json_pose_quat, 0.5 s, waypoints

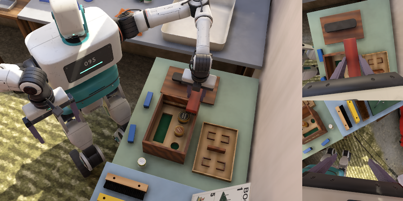R 300 -221 337, 0 0 -100, 0 -100 0, 128. L 408 337 175, -10 12 -99, 83 56 -2, 47. Base. Camera 890 -256 1190, -47 34 -81, 60 80 -2
{"right": {"position": [0.300, -0.221, 0.337], "rotation": [0.000, 1.000, 0.000, 0.000], "gripper": 0.128}, "left": {"position": [0.408, 0.337, 0.175], "rotation": [0.071, -0.468, -0.880, -0.027], "gripper": 0.047}, "base": [0.000, 0.000, 0.000]}

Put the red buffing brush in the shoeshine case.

{"left": {"position": [0.379, 0.183, 0.158], "rotation": [0.075, -0.473, -0.878, -0.015], "gripper": 0.037}}
